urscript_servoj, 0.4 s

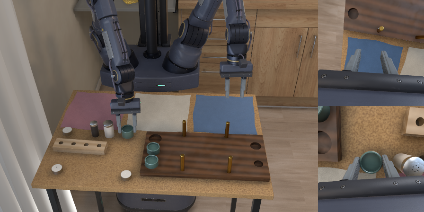R joints -36 47 -19 104 -25 22 36, 503 -43 34, 31 3 -95, 13 -99 1, 47. L joints 10 9 -5 104 -20 48 -2, 447 362 177, 25 2 -97, 8 -100 0, 43. Torso joints 571. Base. Camera 1626 215 1026, -79 -9 -61, -9 100 -3
servoj([-0.6238, 0.8273, -0.3282, 1.8106, -0.4427, 0.3909, 0.6311]) # right
rq_move(145) # right
servoj([0.1774, 0.1601, -0.0944, 1.8223, -0.3572, 0.8309, -0.0354]) # left
rq_move(156) # left
set_torso([0.571])
set_base([0.000, 0.000, 0.0000])

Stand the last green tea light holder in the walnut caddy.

servoj([-0.6446, 0.7316, -0.2888, 1.7617, -0.4194, 0.5437, 0.5897]) # right
rq_move(159) # right
set_base([0.000, 0.000, -0.0001])
